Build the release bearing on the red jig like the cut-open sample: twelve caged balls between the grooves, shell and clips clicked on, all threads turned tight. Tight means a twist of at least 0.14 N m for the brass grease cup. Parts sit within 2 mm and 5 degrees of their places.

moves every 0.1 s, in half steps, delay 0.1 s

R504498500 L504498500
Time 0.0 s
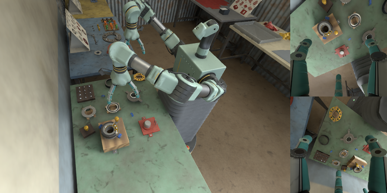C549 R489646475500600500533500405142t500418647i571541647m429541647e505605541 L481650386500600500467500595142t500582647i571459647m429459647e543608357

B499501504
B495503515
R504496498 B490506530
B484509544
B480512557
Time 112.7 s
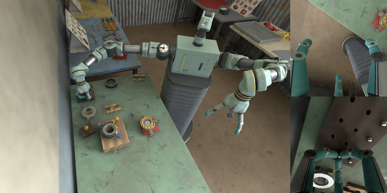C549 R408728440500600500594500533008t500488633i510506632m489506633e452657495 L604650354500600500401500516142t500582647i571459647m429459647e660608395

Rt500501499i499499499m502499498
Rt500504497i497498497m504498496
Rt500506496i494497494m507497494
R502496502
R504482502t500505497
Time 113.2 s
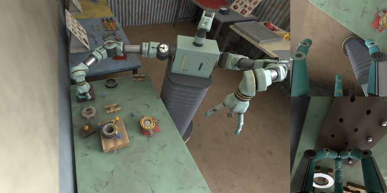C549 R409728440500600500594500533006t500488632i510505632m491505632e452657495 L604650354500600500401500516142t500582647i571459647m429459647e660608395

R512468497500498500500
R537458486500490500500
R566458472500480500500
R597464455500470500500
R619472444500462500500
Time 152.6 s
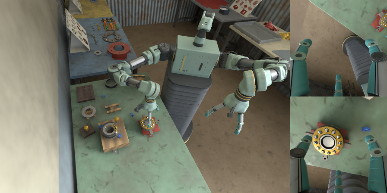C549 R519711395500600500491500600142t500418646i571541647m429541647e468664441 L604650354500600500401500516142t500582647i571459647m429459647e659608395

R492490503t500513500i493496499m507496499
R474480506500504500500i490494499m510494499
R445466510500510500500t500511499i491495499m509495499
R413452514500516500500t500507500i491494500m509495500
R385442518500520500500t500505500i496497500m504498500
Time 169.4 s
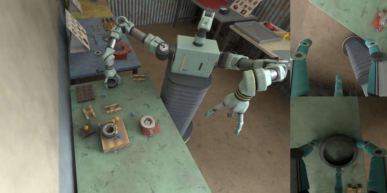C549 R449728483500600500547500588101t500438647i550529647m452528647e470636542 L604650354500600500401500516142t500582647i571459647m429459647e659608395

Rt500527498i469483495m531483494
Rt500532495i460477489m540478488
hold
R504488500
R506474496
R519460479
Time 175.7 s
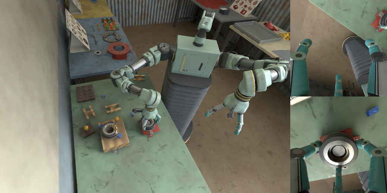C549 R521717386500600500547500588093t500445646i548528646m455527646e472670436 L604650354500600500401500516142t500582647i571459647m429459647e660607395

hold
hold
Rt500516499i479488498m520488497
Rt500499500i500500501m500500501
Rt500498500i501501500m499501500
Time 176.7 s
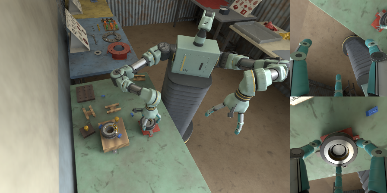C549 R521716386500600500547500588104t500439647i553530647m450529647e472669436 L604650354500600500401500516142t500582647i571459647m429459647e660607395

hold
hold
R502492504t500501500
R502484502
R502474502
R502470502
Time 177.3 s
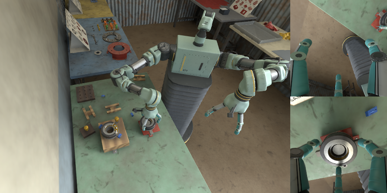C549 R521715386500600500547500588110t500437647i555532647m446531647e472669436 L604650354500600500401500516142t500582647i571459647m429459647e660607395

R502472502
hold
hold
hold
hold
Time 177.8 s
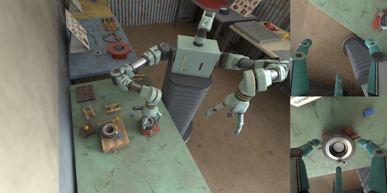C549 R521712386500600500547500588109t500437647i555532647m446531647e472667435 L604650354500600500401500516142t500582647i571459647m429459647e660607395

R496484504500502500500t500504500i498499500m503498500
R491474511500506500500t500512500i491495500m509494500
R473468522500516500500m509494500
R454474537500526500500t500508500i491495500m510494500
R435484550500538500500t500504500i490494500m510495500
R422494559500544500500t500503500i490494500m510494500e453508577
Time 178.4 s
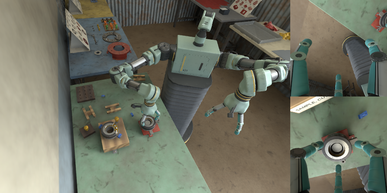C549 R517708388500600500552500585088t500449647i546527647m455525647e470664438 L604650354500600500401500516142t500582647i571459647m429459647e660607395

R414500566500548500500t500505500i490494500m510494500e455512583
R412502566500550500500t500510500i490494500m511494500
R418504564502548500500t500512500i489494500m511494500
R428504557500542500500t500512500i489494500m507496500
R441510546500534502500t500512500i495497500m505497500
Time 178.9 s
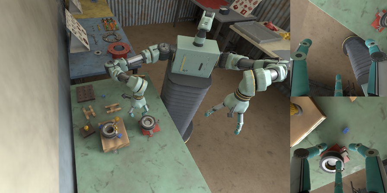C549 R501708400501600500576500565058t500460647i531518647m471517647e461666455 L604650354500600500401500516142t500582647i571459647m429459647e660608395

R456518535500526502500t500504500i498499499m502499499
R472532524500518502500t500507498i489494496m512493496
R483544515500512500500t500504500i497498500m502499500
R491552509t500507498i493496498m506496498
R496552506t500513496i487492494m513493494
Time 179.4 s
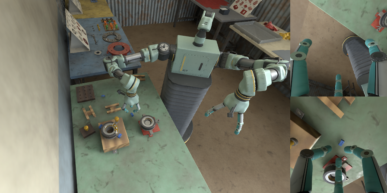C549 R492713406500600500586500551033t500472646i520512645m481511645e457667465 L604650354500600500401500516142t500582647i571459647m429459647e660608395

R500538504t500499501i503502501m497502501
Ri507504503
Rt500493503
hold
hold
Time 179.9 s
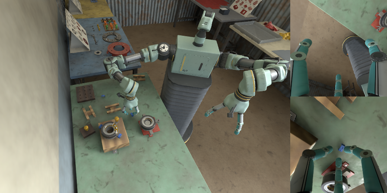C549 R492720406500600500587500550035t500473647i522513646m478513646e457670467 L604650354500600500401500516142t500582647i571459647m429459647e660608395

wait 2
R502516504
R504534504
R504548504
R504548504
R502534504
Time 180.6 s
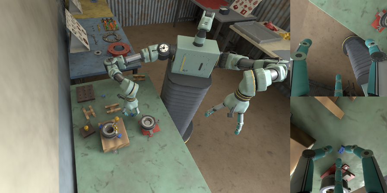C549 R492724407500600500587500550038t500473647i523514647m477513646e457672468 L604650354500600500401500516142t500582647i571459647m429459647e660608395

hold
R502506502
hold
hold
hold
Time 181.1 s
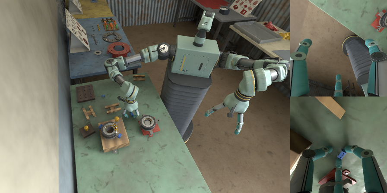C549 R492729407500600500587500550038t500473647i523514647m477513646e457674468 L604650354500600500401500516142t500582647i571459647m429459647e660608395

Ri494496501m506497501
hold
Ri493496500m506496501
Ri493496499m506496499
Ri490495497m509495498
Ri489496497m510495497
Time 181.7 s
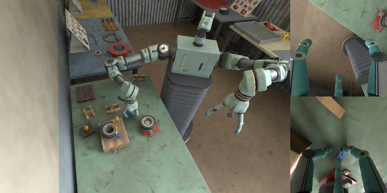C549 R492729407500600500587500550029t500473647i518509648m482509648e457674468 L604650354500600500401500516142t500582647i571459647m429459647e660608395

Ri487497495m512496496
Ri485498494m515497495
Ri484500494m516499494
Ri483501494m517501494
hold
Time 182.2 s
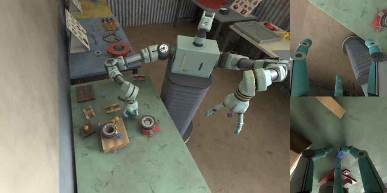C549 R492729407500600500587500550027t500473647i517508648m482508648e457674468 L604650354500600500401500516142t500582647i571459647m429459647e659608395

hold
R504478500500498500500
R508456495500492500500
R523426478500476500500
R538406461500458500500
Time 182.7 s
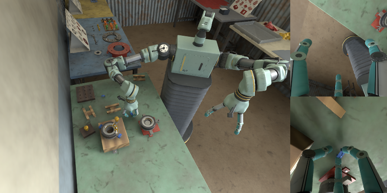C549 R492726406500600500586500552028t500473647i517509648m482509649e457673468 L604650354500600500401500516142t500582647i571459647m429459647e659608395

R551404447500444502500
R558414438500436502500
R566438431500430502500
R569460427500424500500
R573478423500418500500
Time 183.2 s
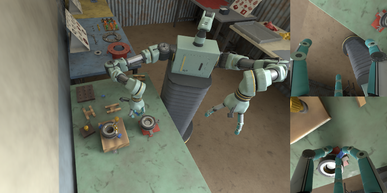C549 R502711395500600500560500580028t500473647i517509648m482509649e461666454 L604650354500600500401500516142t500582647i571459647m429459647e660608395

R575490421500416500500
R577494419500414500500
R577496419498414500500
R577498419498416500500
R573502423498420500500
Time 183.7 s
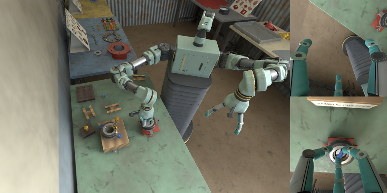C549 R516709380500600500509500600028t500473647i517509648m482509649e471662435 L604650354500600500401500516142t500582647i571459647m429459647e660608395

R564510434498430500500
R551520449500444500500
R534528468498462500500
R519532483
R508526495
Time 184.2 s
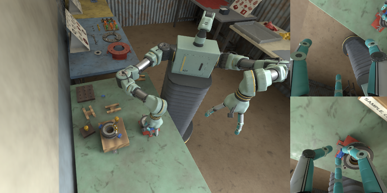C549 R526713368500600500469500595028t500473647i517509648m482509649e482660423 L605650354500600500401500516142t500582647i571459647m429459647e660607395

hold
hold
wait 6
R500498504
hold
hold
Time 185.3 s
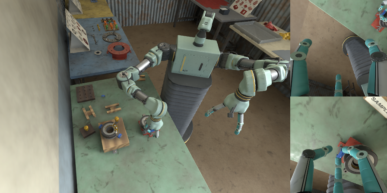C549 R527715368500600500467500594028t500473647i517509648m482509649e483662423 L604650354500600500401500516142t500582647i571459647m429459647e660607395

hold
R500506506
R497516508
R497524508
R498526506
R500520504
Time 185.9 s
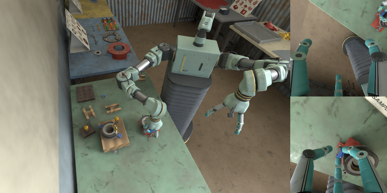C549 R526718369500600500467500594028t500473647i517509648m482509649e482664424 L604650354500600500401500516142t500582647i571459647m429459647e660607395

hold
hold
hold
hold
Ri489497496m511497496
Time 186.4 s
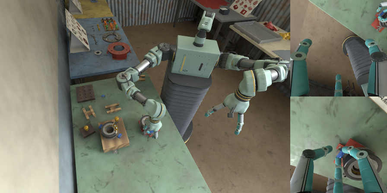C549 R526720369500600500467500594028t500473647i517509648m482509649e482665424 L604650354500600500401500516142t500582647i571459647m429459647e660607395

Ri496500499m504500499
Rt500499500i500501500m499501500
Rt500497500i502502500m498502500
Rt500496500i502503500m498503500
Rt500496500i503503500m497503500
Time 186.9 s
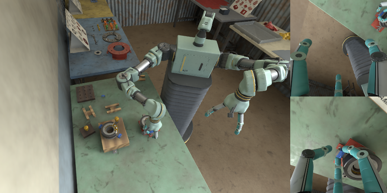C549 R526720369500600500467500594032t500471647i519509649m480509649e482665424 L604650354500600500401500516142t500582647i571459647m429459647e660607395

Rt500499500
Rt500503500i505503499m495503499
R502494502t500505500i503502499m497502499
R502486502i501501499m499501499
R502474502i500500499m501500499
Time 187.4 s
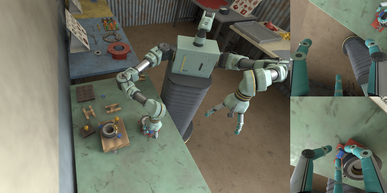C549 R526720369500600500467500594039t500472647i524513648m476513648e482665424 L604650354500600500401500516142t500582647i571459647m429459647e660607395

R502466502i499500499
R500466502m501500499
R500474502
hold
hold
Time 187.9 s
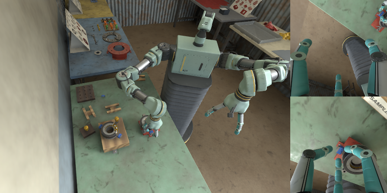C549 R526715369500600500467500594036t500473647i522513647m477513647e482662424 L604650354500600500401500516142t500582647i571459647m429459647e660607395

hold
hold
Rt500506500i495497500m504498500
R502496502
Rt500506500i495497500m504498500
Rt500506500i495497500m504497500
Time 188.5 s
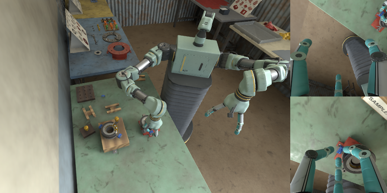C549 R526715369500600500467500594028t500479647i519511647m480511647e482662424 L604650354500600500401500516142t500582647i571459647m429459647e660607395

Rt500506500i495497500m504497500
Rt500506500i495497500m504497500
Rt500506500i495497500m505498500
Rt500506500i495497500m505498500
Rt500506500i495497500m505498500
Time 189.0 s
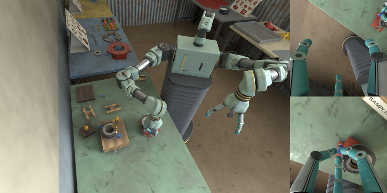C549 R526715369500600500467500594012t500488647i512507647m486508647e482662424 L604650354500600500401500516142t500582647i571459647m429459647e660607395

Rt500506500i494497500m505497500
Rt500506500i494497500m505497500
Ri495497499m505497499
Rt500503499m505497500
Rt500504498i494496497m504497498
Rt500505497i493495496m504497497
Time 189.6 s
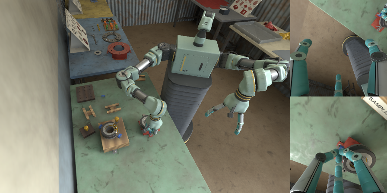C549 R526715369500600500467500594000t500494648i507505648m492505648e482662424 L604650354500600500401500516142t500582647i571459647m429459647e660607395

R502496502
R500496506m505497497
R499494514t500506497i493495496e498506502
R497498516e496508504
R499504514t500505497e498516504
R499512508i493496496e502514500
R502516504
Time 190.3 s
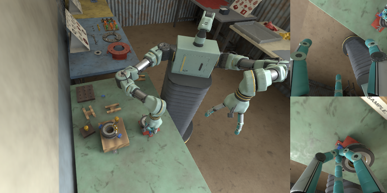C549 R526715370500600500467500594000t500494647i506505648m492505647e481663425 L604650354500600500401500516142t500582647i571459647m429459647e660608395

R502516502i494496496
R502518504t500504497
R502520504t500507497i491495495m508496496
R502526504i491494495
R502528502
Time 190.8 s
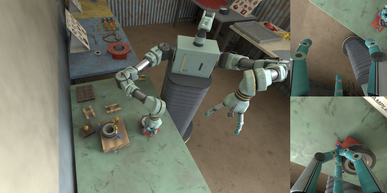C549 R526717371500600499467501594000t500495646i506504647m493504647e481664425 L605650354500600500401500516142t500582647i571459647m429459647e660607395

Rt500508497i490494495
R500520504
R500510504
R500500504
R500490504
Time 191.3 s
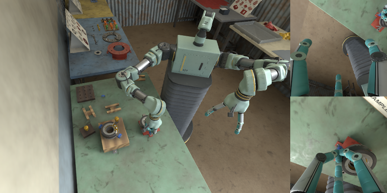C549 R526717370500600499467501594000t500496647i506505648m493504647e481664425 L605650354500600500401500516142t500582647i571459647m429459647e659608395

R500484506
hold
R502488506t500504497i492494495m506496496
Rm507496496
Rt500506496i490493493m508495495
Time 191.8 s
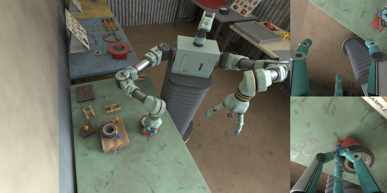C549 R525716371500600500467500594000t500496647i506505648m493504647e481663425 L604650354500600500401500516142t500582647i571459647m429459647e660607395

Rt500510495i486491491m512493493
Rt500511494i485490490m513493492
R500488502t500508495i488492492m510494493
R496474506t500496498i500499496m500500497
R481462519500502500500t500482500i514507499m488507500
R458458539500504500500t500484500i518510500m484510501
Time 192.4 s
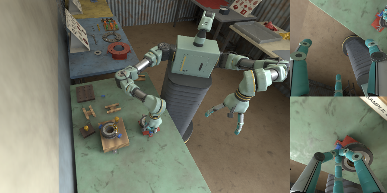C549 R525714371500600500467500594000t500493646i507505646m492504646e480662425 L604650354500600500401500516142t500582647i571459647m429459647e660607395

R432466561500506500500t500483501i516509501
R411476580500508500500
R398488591500508500500t500495500i503501500m497502500
R392494597500508500500
R392500599502508500500
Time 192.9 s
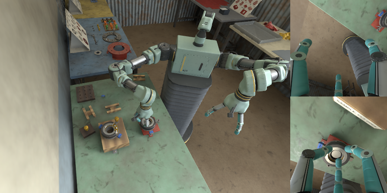C549 R511709383500600499471501596038t500473646i523514647m477514647e470659437 L604650354500600500401500516142t500582647i571459647m429459647e660607395

R392504599502510500500
R392508597502510500500
R392512597500510500500
R392516597500510500500
R390518599500510502500
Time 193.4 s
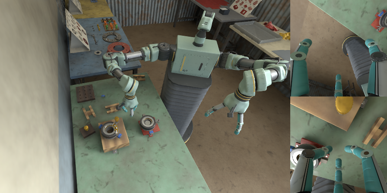C549 R489711402501600500477500597038t500473646i523513647m477514647e457658461 L604650354500600500401500516142t500582647i571459647m429459647e660608395

R390518597500510502500
R392518597500508502500
R392518597500508500500
R392518597502508500500
R392518599502510500500
